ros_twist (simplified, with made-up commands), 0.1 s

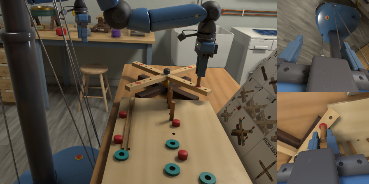R 514 -348 137, 0 0 -100, -41 -91 0, 21. L 165 205 176, 0 0 -100, 0 -100 0, 94. Base. Camera -48 -1035 438, 36 83 -42, 92 -39 3

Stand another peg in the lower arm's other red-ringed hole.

right_twist: {linear: {x: 0.000, y: 0.000, z: 0.000}, angular: {x: 0.00, y: 0.00, z: 0.00}}
right_gripper: {position: 0.031}
left_twist: {linear: {x: 0.000, y: 0.000, z: 0.000}, angular: {x: 0.00, y: 0.00, z: 0.00}}
left_gripper: {position: 0.094}
cmd_vel: {linear: {x: 0.000, y: 0.000}, angular: {z: 0.00}}
